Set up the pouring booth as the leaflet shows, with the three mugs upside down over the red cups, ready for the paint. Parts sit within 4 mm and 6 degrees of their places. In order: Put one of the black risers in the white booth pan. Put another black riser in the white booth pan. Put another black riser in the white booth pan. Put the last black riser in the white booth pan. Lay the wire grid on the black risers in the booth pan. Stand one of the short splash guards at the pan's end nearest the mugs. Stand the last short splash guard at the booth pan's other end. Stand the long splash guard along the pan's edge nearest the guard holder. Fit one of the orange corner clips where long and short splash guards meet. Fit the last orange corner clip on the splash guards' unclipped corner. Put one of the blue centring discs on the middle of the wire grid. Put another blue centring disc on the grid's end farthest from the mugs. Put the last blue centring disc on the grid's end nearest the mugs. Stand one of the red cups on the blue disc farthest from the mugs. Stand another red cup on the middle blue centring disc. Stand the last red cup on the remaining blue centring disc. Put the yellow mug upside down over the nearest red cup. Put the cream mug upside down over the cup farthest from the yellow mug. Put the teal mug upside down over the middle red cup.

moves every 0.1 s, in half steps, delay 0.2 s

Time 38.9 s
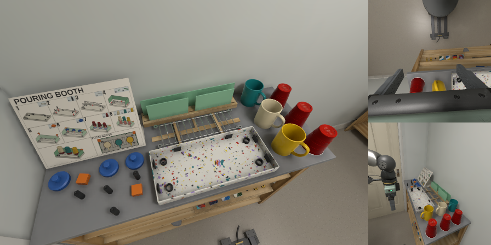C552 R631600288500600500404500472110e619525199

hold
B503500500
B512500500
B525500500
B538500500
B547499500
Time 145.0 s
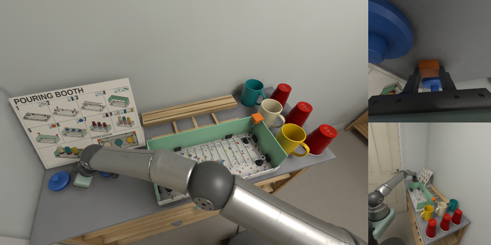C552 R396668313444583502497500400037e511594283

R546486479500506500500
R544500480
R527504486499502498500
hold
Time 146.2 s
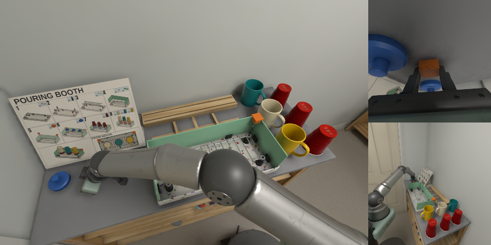C552 R406668309444583504493500400037e516580282

hold
hold
hold
R504484500501500497500
R509468499500500496504
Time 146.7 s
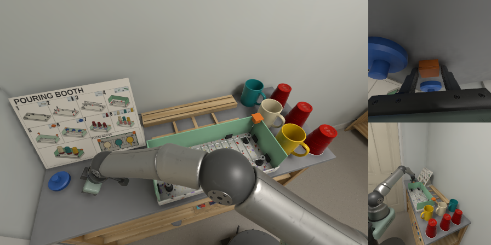C552 R406668309444583504493500400047e516579282

R509464499499500487500
R507470500498500478504
R501476497499500475500
R500478500498500478500
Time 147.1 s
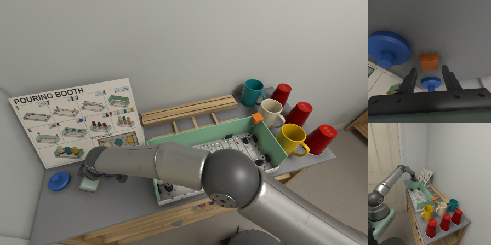C552 R408661308454589503493500400055e516578279

R497482499498500482500
R498486501499500487500
R499492498500500493500
hold
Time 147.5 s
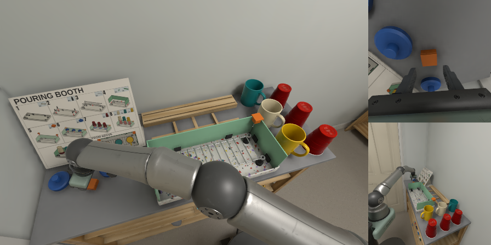C552 R408657308465594502493500400055e512585277

hold
hold
R497522502
R494542501
R491548501499500498500
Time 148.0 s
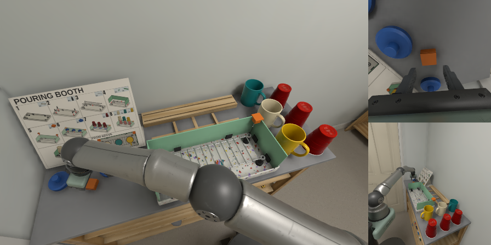C552 R407659308466594503493500400055e511586277

R493536500
R496528500
R496522500
R497512499
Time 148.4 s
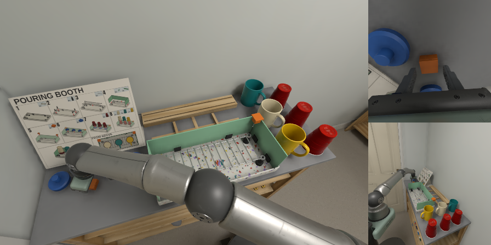C552 R406667308467594502493500400055e509593277

hold
hold
hold
R498502501500500500479
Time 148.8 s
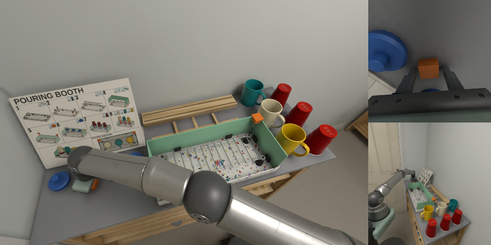C552 R406669308466594502493500400055e509594277

hold
R500500500
hold
hold
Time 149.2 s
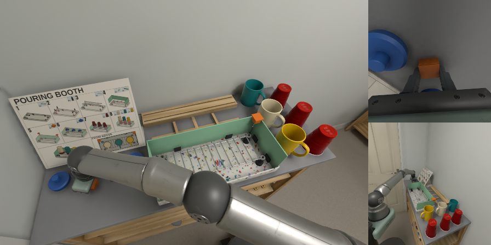C552 R405669308466594502493500400037e508595277

hold
R507474503
R513450506500504500500
R516450511500516500500
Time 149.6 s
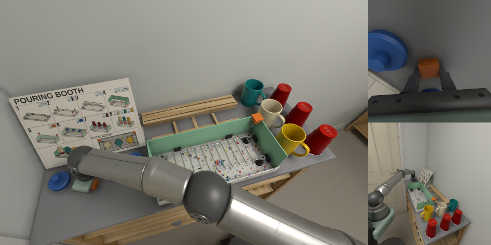C552 R406665309466594502493500400037e509593277

R516470511500528500500
R518476510500536500500
R522474512500538500500
R523478514500538500500
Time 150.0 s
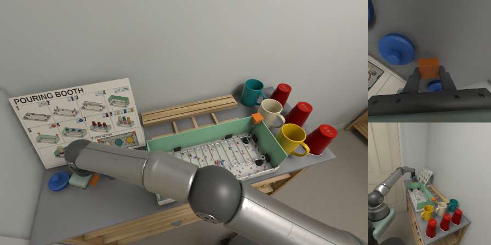C552 R410659311467594509474500403037e512583275

R524480516500538500500
R524480513500538500500
R527480514499538498500
R528482515501536497500
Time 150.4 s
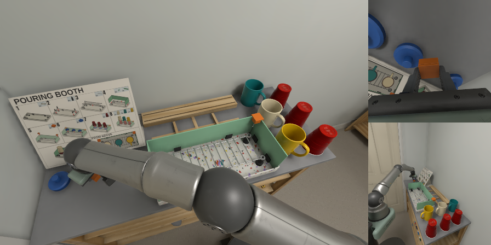C552 R415654314471594518448499415037e513576270

R527484517502536499500
R527484514500538500500
R528484515500538500500
R528484515500538500500
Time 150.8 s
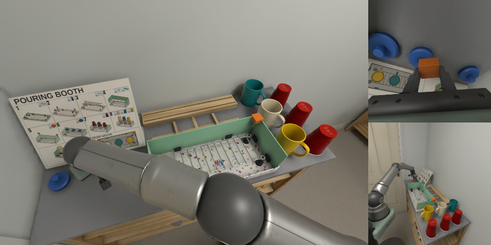C552 R421650318477594525426500433037e514572266

R530486514500538500500
R530486514500538500500
R530486514499536498500
R531488516501536497500
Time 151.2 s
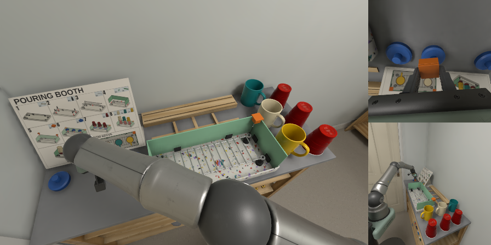C552 R428647321485594530409499458037e515570263

R531488516502538499500
R529486513500538500500
R530486514500536500500
R531486516500538500500
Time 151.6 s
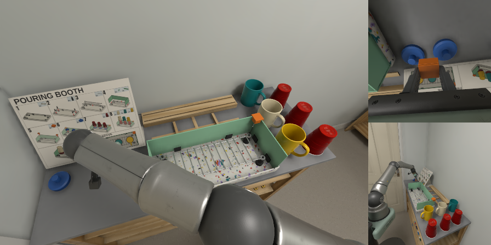C552 R434644324495594533401500485037e514569261

R529486513500538500500
R529488513500538500500
R532488513499538498500
R532486513499536498500
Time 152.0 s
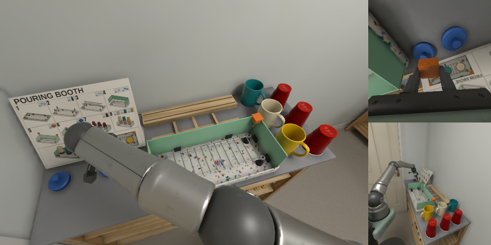C552 R441641327504594534401499514037e514570261

R530488514500536500500
R531488512500538500500
R531488512502538499500
R531488512502538499500
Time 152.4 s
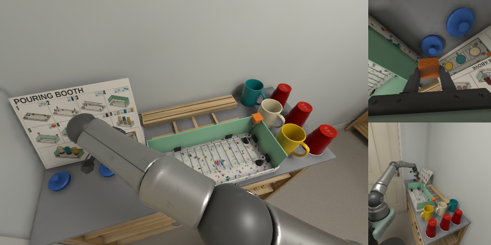C552 R448638330514594531409500542037e514570262

R531488512499538498500
R529488513497536499500
R529488513500536500500
R531488512500538500500
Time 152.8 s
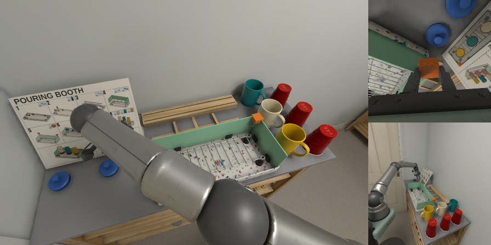C552 R454635333522594525425500566037e514572265

R531490512500538500500
R532494513500538500500
R531496512500536500500
R528502511500534500500
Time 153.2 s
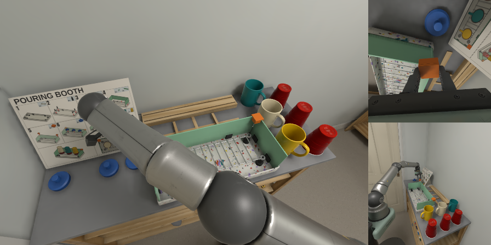C552 R461633335528594518447500585037e515572268

R524508509499532498500
R518512506499528498500
R509512504500520500500
hold
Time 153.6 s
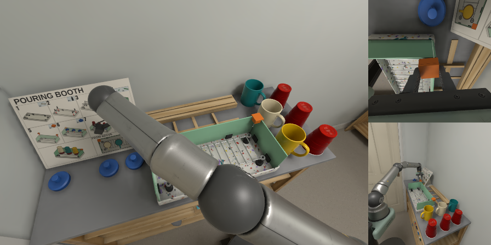C552 R466634338532594510469500595037e515574272

R500502500500502500500
hold
hold
R498506501
R497512502
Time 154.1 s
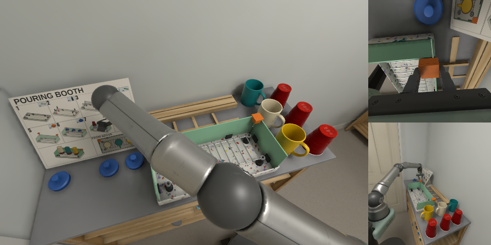C552 R467635338533594509473500596037e515574272

R499514503
R500514500
R500518500
R497522499
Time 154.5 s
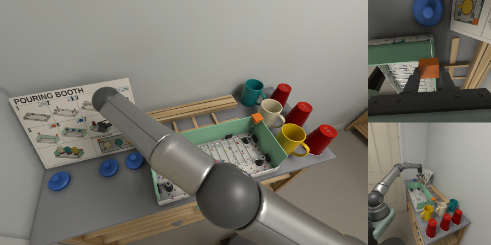C552 R467638338533594509473500596037e514575272

R500518500
R500512500
hold
hold
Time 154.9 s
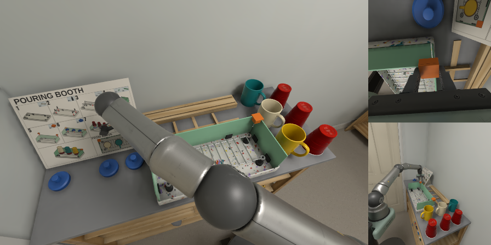C552 R466642338533594509473500596037e514576272

R500502500500500500510
hold
R500502500
hold
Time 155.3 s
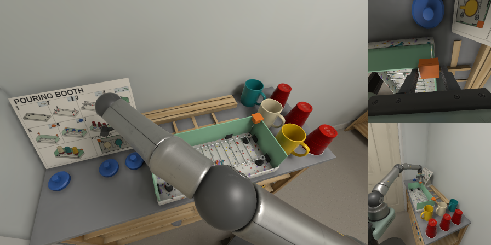C552 R466642338533594509473500596047e514577272

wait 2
R496478498
R488460496499500503500
R465464493499500510500
R439486488496500517497
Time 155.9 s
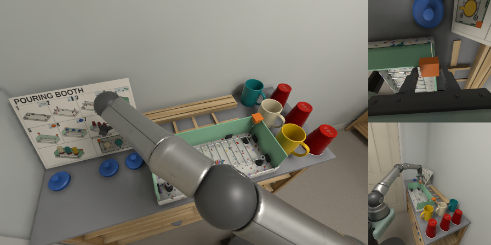C552 R465638338532594509473500596047e514576273

R425520485493500523500
R426548487492500529496
R441562487492500529500
R458564493492500526500
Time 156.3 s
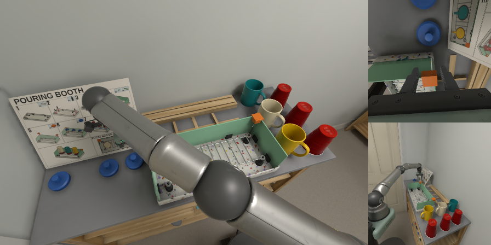C552 R451641335516599505473500596042e513582277

R476556496494498520500
R489542497495500515500
R494522499498500508500
hold
